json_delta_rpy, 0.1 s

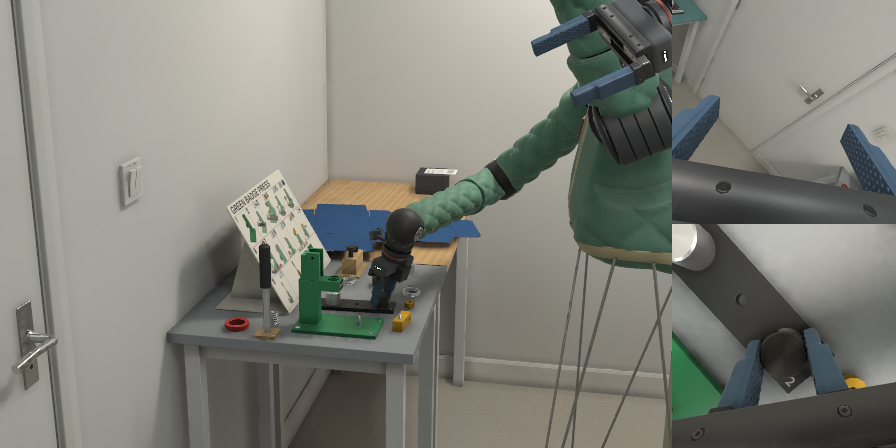R 606 -172 29, 30 -15 -94, -47 -88 0, 36. L 219 763 704, 88 24 -40, 41 -82 41, 110. Base. Camera 235 1937 842, 21 -94 -28, -98 -22 -1

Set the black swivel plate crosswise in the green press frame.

{"right": {"position": {"x": 0.0, "y": 0.1, "z": 5.0}, "grip": 0.00}}
